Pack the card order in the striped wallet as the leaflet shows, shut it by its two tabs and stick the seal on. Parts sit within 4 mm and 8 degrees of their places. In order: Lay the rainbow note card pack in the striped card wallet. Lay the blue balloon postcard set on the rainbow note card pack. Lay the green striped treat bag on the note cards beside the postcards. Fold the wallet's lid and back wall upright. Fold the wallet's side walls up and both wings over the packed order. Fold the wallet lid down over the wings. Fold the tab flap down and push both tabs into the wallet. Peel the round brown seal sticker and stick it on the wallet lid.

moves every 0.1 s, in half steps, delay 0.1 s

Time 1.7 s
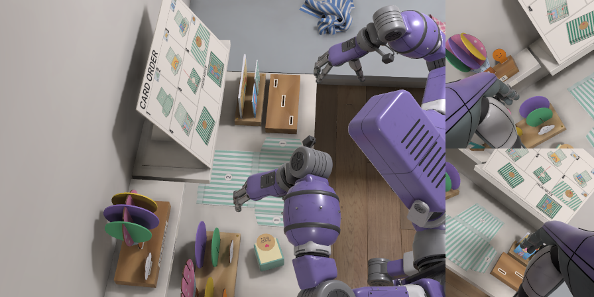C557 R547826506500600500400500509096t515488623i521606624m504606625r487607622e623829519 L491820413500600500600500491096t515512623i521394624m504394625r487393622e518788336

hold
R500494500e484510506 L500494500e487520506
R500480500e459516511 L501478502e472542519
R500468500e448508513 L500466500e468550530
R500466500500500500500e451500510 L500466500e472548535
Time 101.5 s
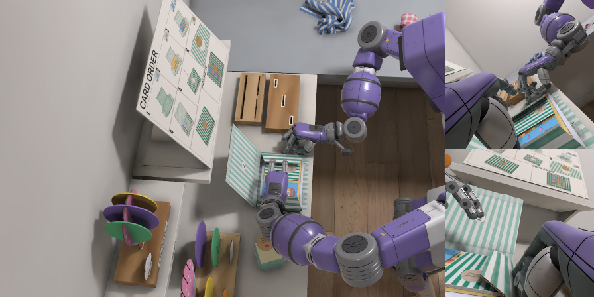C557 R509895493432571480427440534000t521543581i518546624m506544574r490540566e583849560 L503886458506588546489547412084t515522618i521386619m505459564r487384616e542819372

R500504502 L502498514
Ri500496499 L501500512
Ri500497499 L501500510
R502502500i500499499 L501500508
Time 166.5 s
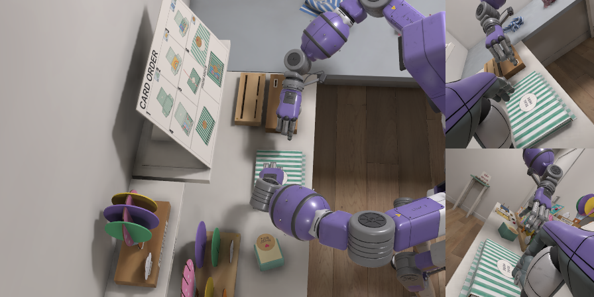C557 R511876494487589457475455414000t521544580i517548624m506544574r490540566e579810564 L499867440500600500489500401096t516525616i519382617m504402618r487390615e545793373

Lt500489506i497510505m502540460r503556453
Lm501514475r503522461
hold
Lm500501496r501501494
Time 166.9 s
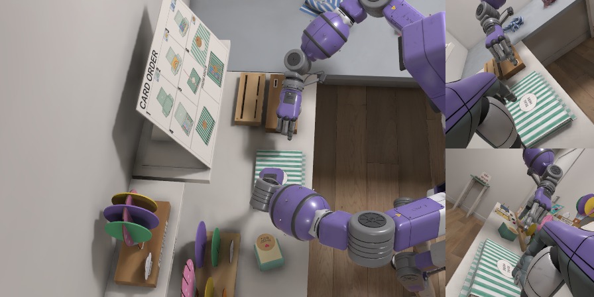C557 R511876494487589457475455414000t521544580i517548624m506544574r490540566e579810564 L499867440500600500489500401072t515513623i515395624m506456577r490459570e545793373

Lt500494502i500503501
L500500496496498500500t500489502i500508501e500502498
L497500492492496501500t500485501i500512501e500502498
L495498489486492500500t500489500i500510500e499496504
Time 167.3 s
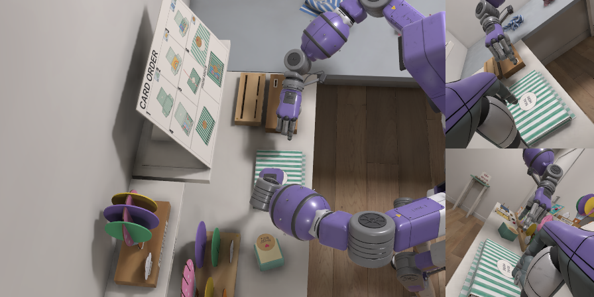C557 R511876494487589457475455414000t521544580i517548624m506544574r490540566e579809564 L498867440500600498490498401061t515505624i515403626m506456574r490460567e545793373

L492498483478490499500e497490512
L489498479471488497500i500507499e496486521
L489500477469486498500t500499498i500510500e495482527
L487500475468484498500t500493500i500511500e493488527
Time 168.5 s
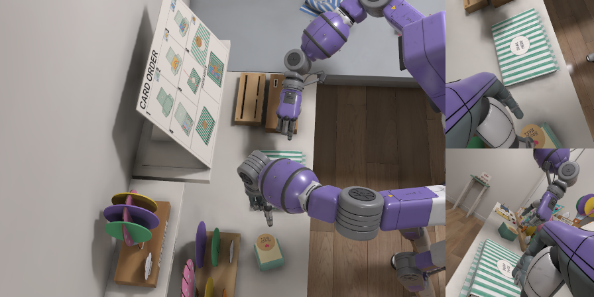C557 R511876494487589457475455414000t521544580i517548624m506544574r490540566e579809564 L492868423514580442517440422017t515478624i516435625m506457574r490460566e541792387

L497546492492496501500t501488497i501508497m500500498r500500498e489528507
L500542498496498500500t499498500i499497500m500499500r500500501e491526505
L500532500t499501501i499495501e493520505
L500516502m500500501
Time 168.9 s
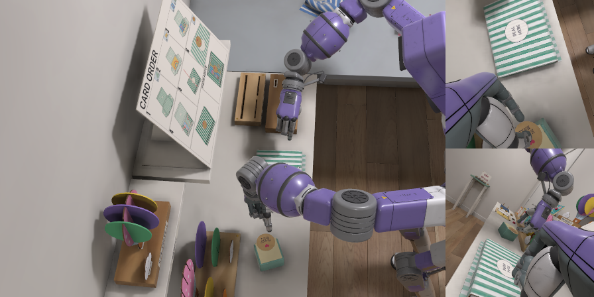C557 R511876494487589457475455414000t521544580i517548624m506544574r490540566e579809564 L492876422516576437519436426010t516472623i516436624m506456573r491460565e538798389

L500504500
hold
hold
L500508500
L500516502
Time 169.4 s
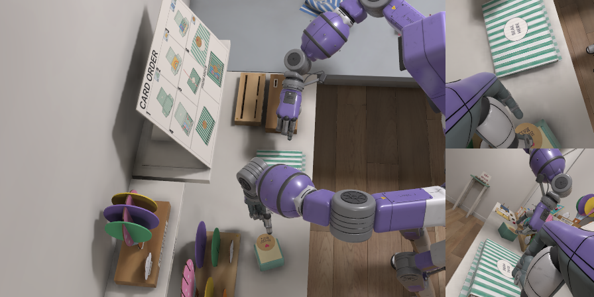C557 R511876494487589457475455414000t521544580i517548624m506544574r490540566e579810564 L491878422516577438519436426016t515475624i515432625m506456574r490460566e538799389

L500522500
L500524498
L501520494
L501516492
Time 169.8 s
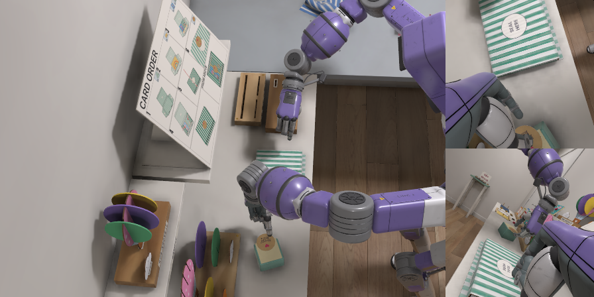C557 R511876494487589457475455414000t521544580i517548624m506544574r490540566e579810564 L491882422516577438519436426016t515475624i515432625m506456574r490460566e537801389

L503514492e499516488
L503512492e498518486
Le499510492
hold
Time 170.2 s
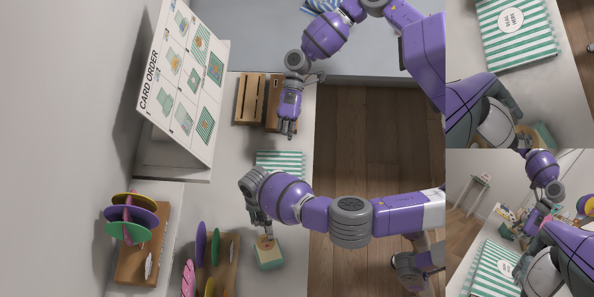C557 R511876494487589457475455414000t521544580i517548624m506544574r490540566e579809564 L492885420516577438519436426016t515475624i515432625m506456574r490460566e537804387

hold
hold
Lt500496500i500502500
Lt500494500i500504500
hold
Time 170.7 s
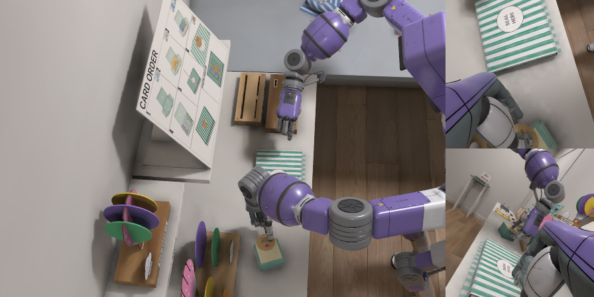C557 R511876494487589457475455414000t521544580i517548624m506544574r490540566e578809564 L492885420516577438519436426015t515474624i515432625m506456574r490460566e537804387

Lt500495500i500504500
Lt500496500i500504500
Lt500496500i500504500
Lt500496500i500505500
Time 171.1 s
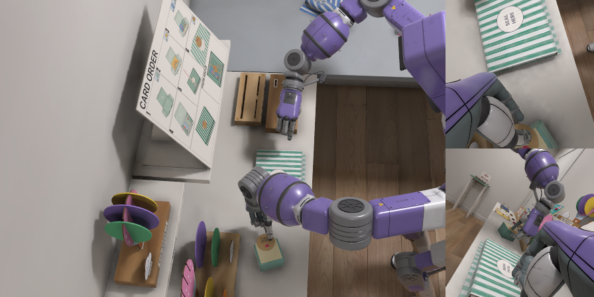C557 R511876494487589457475455414000t521544580i517548624m506544574r490540566e579809564 L492885420516577438519436426006t515467624i515437625m506456574r490460566e537804387

Lt500496500i500505500
Lt500495500i501505500
Lt500495500i501505500
Lt500495500i501505500
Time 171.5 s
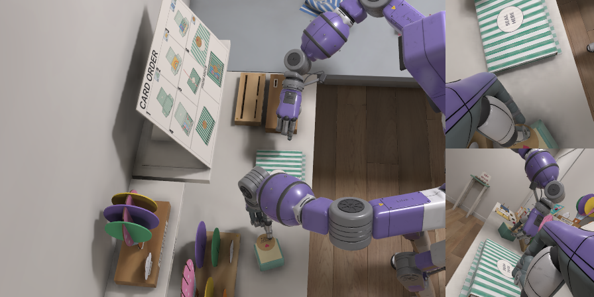C557 R511876494487589457475455414000t521544580i517548624m506544574r490540566e579809564 L492885420516577438519436426000t515463625i516443626m506456574r490460566e537804387

Lt500500499i501506500
Lt500495498i500504498r500500499
Lt501491497i501508497m500500498r500500498
Lt501490497i501507497m500500497r500500497
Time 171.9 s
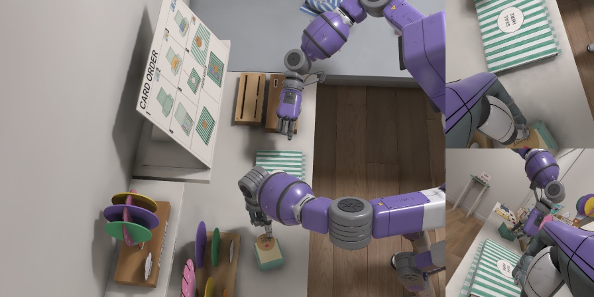C557 R511876494487589457475455414000t521544580i517548624m506544574r490540566e579809564 L492885420515577438519436426000t515461624i516446626m506456574r490460566e537804387

L500500498t501492498i501506498m500500497r500500497
L500500496m500500497r500500497
L501500496m500500497r500500497
L501500496t500492497i501508497m500500497r500500497
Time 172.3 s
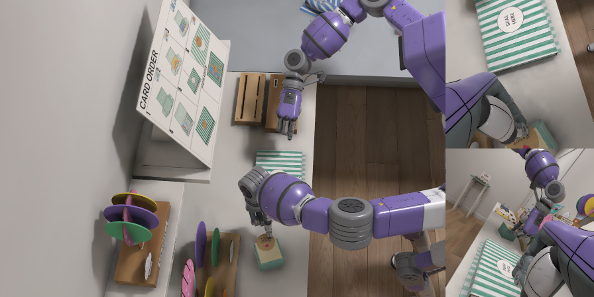C557 R511876494487589457475455414000t521544580i517548624m506544574r490540566e579809564 L492885420515577438519436426000t515459624i516446625m506456570r490460563e537804387

Lt501491497i502510497m500500497
Lt501490496i502511496m500500497r500499498
Lm500500497r500499498
Lm500500497r499499498
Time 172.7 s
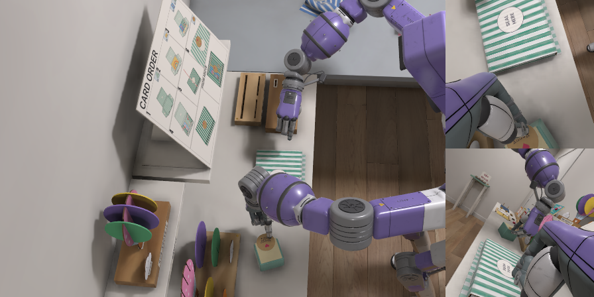C557 R511876494487589457475455414000t521544580i517548624m506544574r490540566e579809564 L492884419515577438519436426000t515458624i517447625m506456567r490459560e538803387

Lt501489496m500499498r499499498
Lm500499498
L500500498504500500500
L500498498508500501500t501490497r500499499
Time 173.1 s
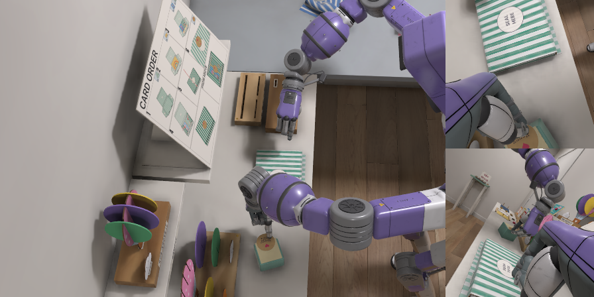C557 R511876494487589457475455414000t521544580i517548624m506544574r490540566e579809564 L492884419515577438519436426000t515458624i517448625m506455563r490458557e538804386

L501494496510500503500
L501490494513500504500
L501490494519500504500
L503492492523500505500
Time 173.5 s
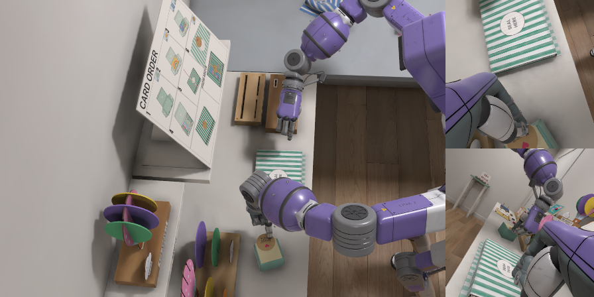C557 R511876494487589457475455414000t521544580i517548624m506544574r490540566e579809564 L492883419514582445520443420000t515458624i517447625m506455563r490457556e540803379

L503492492523500505500
L503492492521500506500
L501492494
L501490496
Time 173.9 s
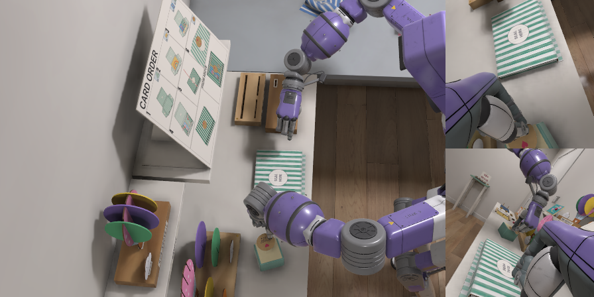C557 R511876494487589457475455414000t521544580i517548624m506544574r490540566e579809564 L493882417510590458522457412000t515458624i517448625m506455563r490457556e543804371

R500500500 L500484500
L500482500498500498500
L500478498494500499500
L500472498492500499500
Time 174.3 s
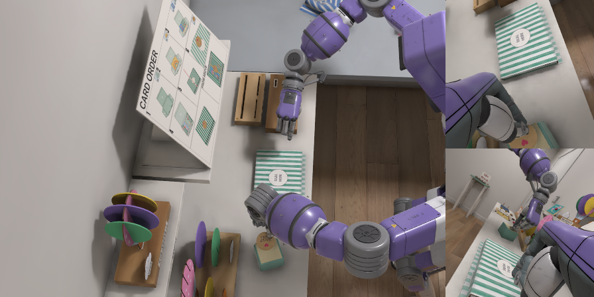C557 R511876494487589457475455414000t521544580i517548624m506544574r490540566e579809564 L493878417511590458522456413000t515458624i517448625m506455563r490457556e544802371

L502470498490500497500
L501470496490500497500
L500480496
hold
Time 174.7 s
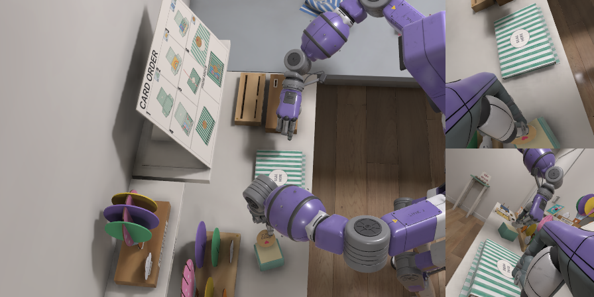C557 R511876494487589457475455414000t521544580i517548624m506544574r490540566e579809564 L493873416512587452521451416000t515458624i517448625m506455563r490457556e544799373

hold
hold
Re502510502 L502500504500504500500
R500500498 L503500510500510500500
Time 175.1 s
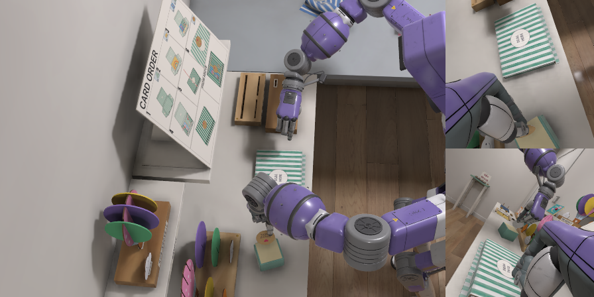C557 R511876494487589457475455414000t521544580i517548624m506544574r490540566e579810564 L493872416512587451521450416000t515458624i517448625m506455563r490457556e544799373

R498502496 L504498518498518500500
R493500495e498510498 L507494523498526500500
R493504495 L510496529498532498500
R493506495 L510496531498534500500
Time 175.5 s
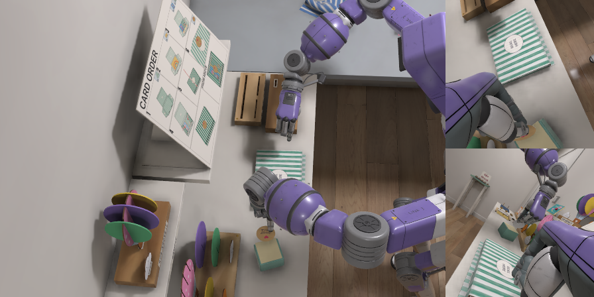C557 R511876493487589457475455414000t521544580i517548624m506544574r490540566e578811564 L494871419505586450510449414000t515458624i517448625m506455563r490457556e543798375

R493506493 L510498533498536500500
R491504493 L508496533498536500500
R491504493 L510496531498536498500
R491504491 L510496531498536500500t502489496i501509496
